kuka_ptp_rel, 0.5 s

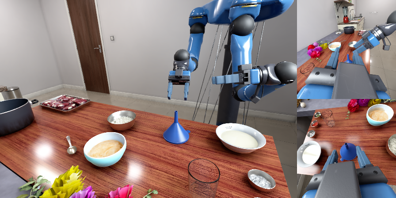R joints -51 47 66 5 -65 -6, 548 387 172, 41 63 -66, 83 -55 0, 60. L joints 67 15 114 87 -95 -67, 437 493 256, 91 -41 -9, -42 -87 -27, 44. Torso joints 532. Camera 835 966 422, -24 -90 -37, -96 28 -6

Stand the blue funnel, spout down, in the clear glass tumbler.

R: PTP_REL {A1 -0.01, A2 0.02, A3 -0.05, A4 0.00, A5 0.04, A6 0.00}
L: PTP_REL {A1 0.04, A2 -0.07, A3 0.11, A4 0.04, A5 -0.03, A6 0.03}
SET_torso({t1 -17.9})
